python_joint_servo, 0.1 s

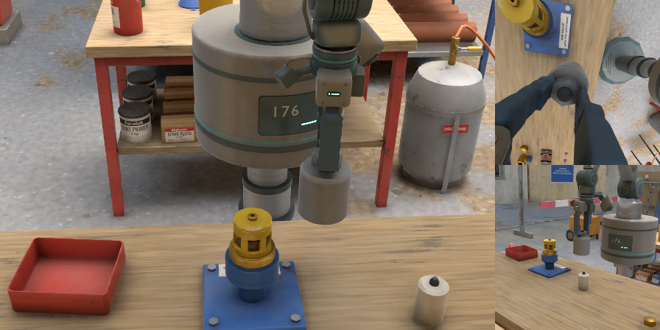R joints 8 27 119 0 34 -77, 490 -64 197, -1 0 -100, -93 36 1, 39. Torso joints 267. Camera 1311 -430 721, -82 24 -53, 28 96 0
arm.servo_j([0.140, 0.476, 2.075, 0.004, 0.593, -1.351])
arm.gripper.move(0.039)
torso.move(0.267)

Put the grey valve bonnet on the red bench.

arm.servo_j([0.130, 0.558, 2.096, 0.007, 0.489, -1.310])
arm.gripper.move(0.030)
